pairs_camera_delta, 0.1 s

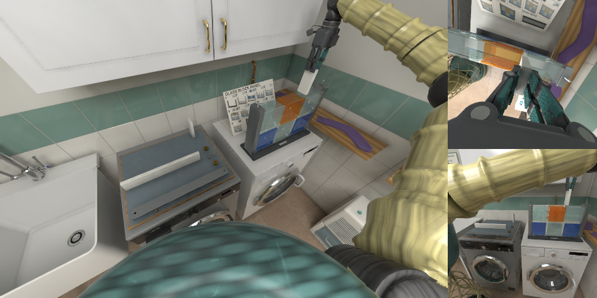R 432 -400 724, 0 66 75, 87 -37 33, 19. Base. Head -8 48. Camera 1588, 0 -67 -75

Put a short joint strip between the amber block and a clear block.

position x=+0 y=+8 z=+9 grip=-8 | head pan=+0.0 tilt=-0.1
